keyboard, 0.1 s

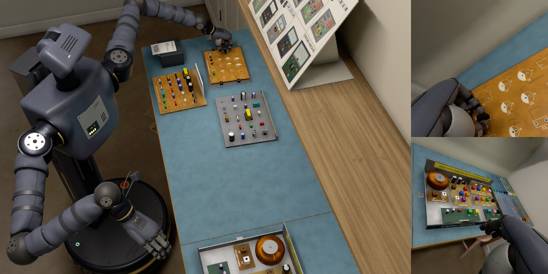R -232 1261 653, 0 100 0, 87 0 -50, 96, tips 15 -12 123, 21 106 124, 4 106 125, -13 107 122, -28 104 102. L 15 1458 1752, 6 100 1, -95 6 -29, 4, tips 14 -33 123, 16 -59 125, 6 -45 63, -10 -43 56, -22 -41 51. Base. Camera 1486, -4 77 64, 100 6 0

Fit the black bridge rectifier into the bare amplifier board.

L> r6 s1 thumb 0 -1 0 middle 0 1 2 ring 0 1 1 little 0 0 1
